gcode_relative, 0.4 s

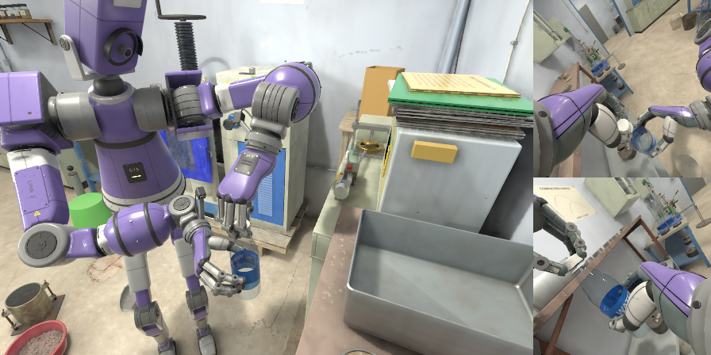R 477 207 14, 60 77 -23, 79 -61 0, 48, tips 15 12 125, 21 74 126, 4 75 125, -12 75 121. L 473 207 132, 0 1 -100, -61 79 0, 22, tips 16 -28 124, 21 -64 125, 5 -65 125, -13 -60 121. Camera 843 115 442, -81 32 -49, 37 93 -1

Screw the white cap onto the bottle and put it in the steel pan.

T1 G91 G1 X0.0 Y0.0 Z0.0 A0.0 B0.0 C0.0 S33.5
T1 M100 (ring) -0.3 0.9 0.7
T2 G91 G1 X-0.6 Y2.9 Z-0.8 A-0.2 B0.0 C-37.6 S6.6
